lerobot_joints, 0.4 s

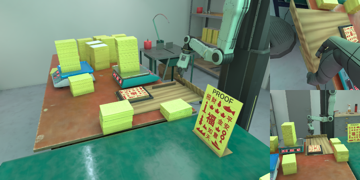R joints 104 -1 103 17 -105 -123, 25 -365 874, -29 -25 -92, 88 31 -36, 40, tips 20 15 145, 20 95 141, 8 53 89, -13 48 80. Torso joints 789. Base. Camera 1111 614 1439, -48 -76 -44, -83 55 -4
{"j1.pos": 103.7, "j2.pos": -0.6, "j3.pos": 103.0, "j4.pos": 17.4, "j5.pos": -105.2, "j6.pos": -122.8, "grip.pos": 35, "thumb_x.pos": 19.6, "thumb_y.pos": 14.6, "thumb_z.pos": 144.6, "index_x.pos": 19.8, "index_y.pos": 94.8, "index_z.pos": 141.1, "middle_x.pos": 8.1, "middle_y.pos": 52.6, "middle_z.pos": 89.5, "ring_x.pos": -13.3, "ring_y.pos": 48.2, "ring_z.pos": 79.7, "t1.pos": 789.5, "forward.pos": 0.0, "left.pos": 0.0, "turn_left.pos": 0.0}

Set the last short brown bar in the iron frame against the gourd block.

{"j1.pos": 111.1, "j2.pos": 7.6, "j3.pos": 85.8, "j4.pos": 32.7, "j5.pos": -92.8, "j6.pos": -108.5, "grip.pos": 16, "thumb_x.pos": 22.1, "thumb_y.pos": 30.0, "thumb_z.pos": 128.9, "index_x.pos": 22.7, "index_y.pos": 79.6, "index_z.pos": 130.6, "middle_x.pos": 7.4, "middle_y.pos": 52.8, "middle_z.pos": 90.0, "ring_x.pos": -13.3, "ring_y.pos": 48.1, "ring_z.pos": 79.8, "t1.pos": 789.5, "forward.pos": 0.0, "left.pos": 0.0, "turn_left.pos": 0.0}
